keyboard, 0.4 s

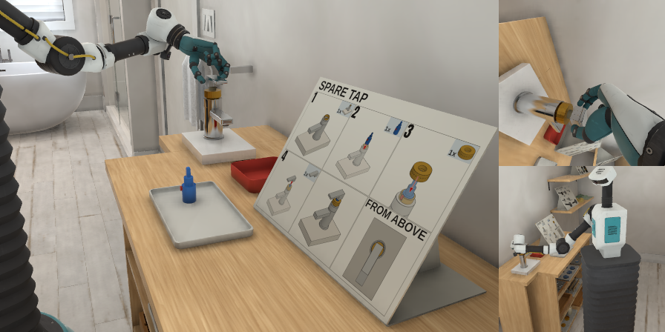R -103 240 1355, 28 66 -70, 93 1 37, 39, tips 15 20 124, 24 74 125, 6 74 125, -10 40 66, -21 39 59. Base. Camera 1286, 0 34 94, 100 0 0

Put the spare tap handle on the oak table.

> d1 f2 s2 x3 thumb 0 3 0 index 0 -4 0 middle 0 -4 0 ring -1 0 1 little -1 0 1
